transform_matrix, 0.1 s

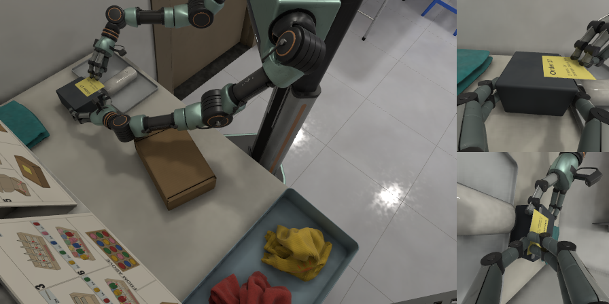R 659 -95 84, 40 76 -51, 24 45 86, 0, tips 0 -13 147, 12 0 145, -12 1 144. L 689 16 52, 61 -71 -34, -76 -65 -1, 104, tips 0 65 145, 12 -56 147, -12 -56 148. Base. Camera 413 836 1080, -18 -49 -86, -98 15 12
right matrix: -0.886 0.237 0.398 0.659 0.464 0.449 0.764 -0.095 0.002 0.861 -0.508 0.084; gripper: 0.000; thumb: 0.000 -0.013 0.147; index: 0.012 0.000 0.145; middle: -0.012 0.001 0.144
left matrix: 0.212 -0.762 0.612 0.689 -0.265 -0.648 -0.714 0.016 0.941 -0.010 -0.339 0.052; gripper: 0.104; thumb: 0.000 0.065 0.145; index: 0.012 -0.056 0.147; middle: -0.012 -0.056 0.148
base: 0.000 0.000 0.000

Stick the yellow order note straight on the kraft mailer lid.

right matrix: -0.887 0.243 0.393 0.664 0.463 0.467 0.753 -0.092 0.000 0.850 -0.527 0.083; gripper: 0.004; thumb: 0.000 -0.018 0.148; index: 0.012 0.004 0.145; middle: -0.012 0.004 0.144
left matrix: 0.226 -0.755 0.615 0.693 -0.259 -0.656 -0.709 0.020 0.939 0.001 -0.344 0.048; gripper: 0.089; thumb: 0.000 0.028 0.146; index: 0.012 -0.030 0.147; middle: -0.012 -0.030 0.147
